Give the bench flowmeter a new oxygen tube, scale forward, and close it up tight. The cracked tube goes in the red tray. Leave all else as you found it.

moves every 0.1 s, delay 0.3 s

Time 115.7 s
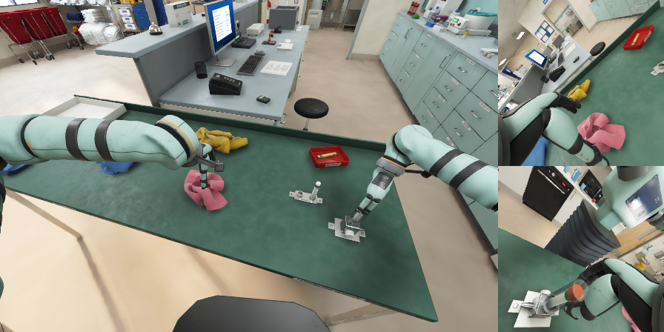C547 R584620323499600500430500429031t513517604i518560605m504560605e618568272 L470594334500600500493500400081t513510603i518411604m503411605e394543299

R500499499500547500500t500502500i500498500m499500500
R500499499500554500500t500510499i499493499m500498499
R501499498500555500500t501516497i499488497m500496498
R500498498501555500500t502519496i499488497m500494498
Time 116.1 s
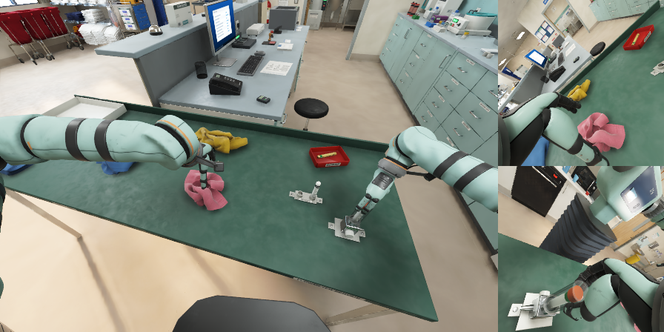C546 R584620323501600500412501453031t513515604i518560605m504557605e623568265 L470594334500600500493500400081t513510603i518411604m503411605e394543300

R500498499501555500500t504518496
R500499499501555500500t504518496i500487497m500492498
R500499498501554500500i500486496
R499499497500550500500
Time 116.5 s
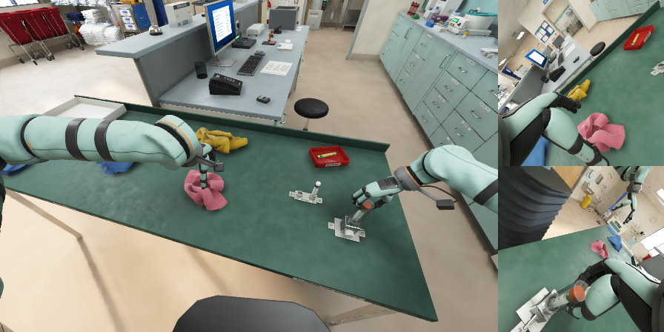C546 R584620323501600499406501534027t511518604i518558605m503558605e630563248 L470594334500600500493500400081t513510603i518411604m503411605e394543300

R498499497500548501500
R498499497501551500500e498522500
R498498498501554500500
R499498498501556500500
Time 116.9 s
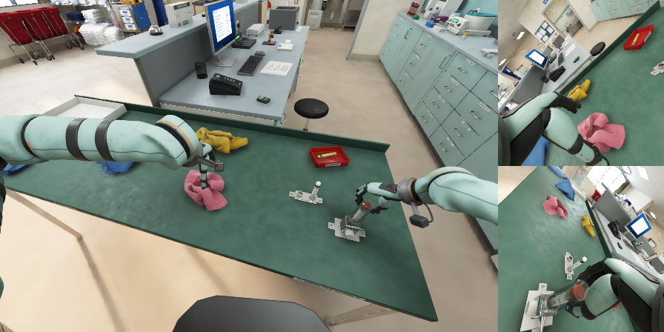C546 R585620323501600498450502587027t511519604i519558605m503558605e632556243 L470594334500600500493500400081t513510603i518411604m503411605e394544300

R498498498501551499500t504513497i499490497m501494498
R497498499501531499500t501505499i499496499m500498499
Rt499500500i500501500m500501500
R498498498500502499500t500499500m500501500
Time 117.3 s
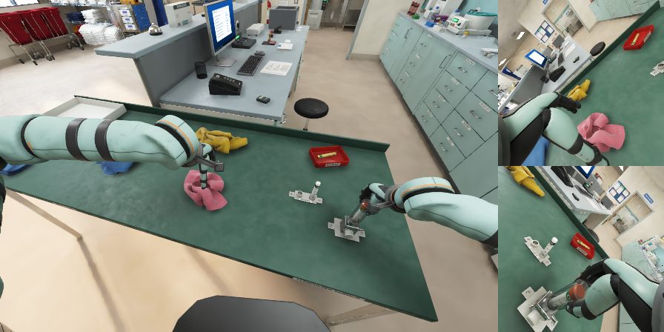C546 R584620323499600499537502593027t511519604i519558605m503557605e628569250 L470594334500600500493500400081t513510603i518411604m503411605e394544300

Rt500498500i500502500m500502500
Rt500498500i500502500m500502500
Rt501495500i500506500m500506500
Ri499505499m500507499
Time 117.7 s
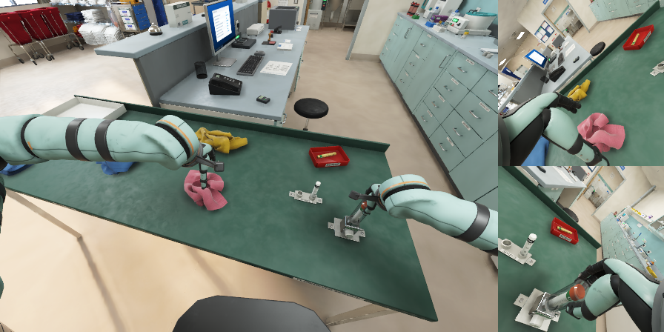C546 R584620323500600500553500585030t510517604i519561606m503560606e627571253 L470594334500600500493500400081t513510603i518411604m503411605e394544300

Rt502497500m501504499
R500498499500496500500i499501500
R500498499500477500500
R500499499500456501500t501500500
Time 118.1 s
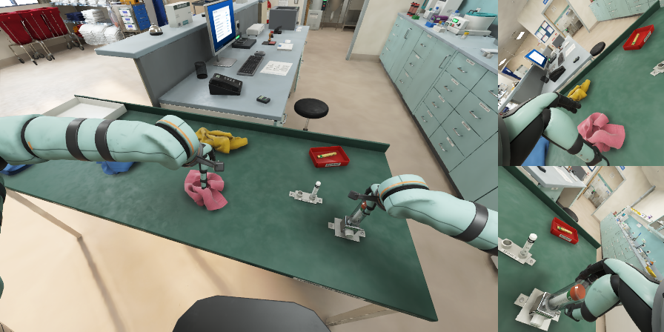C546 R584620323500600500553500585040t511513604i519566605m503566605e628571253 L470594334500600500493500400081t513510603i518411604m503411605e394544300

R500499498500447501500i500499500
R499498498500445500500
R500498499500448501500
R500498501501451501500
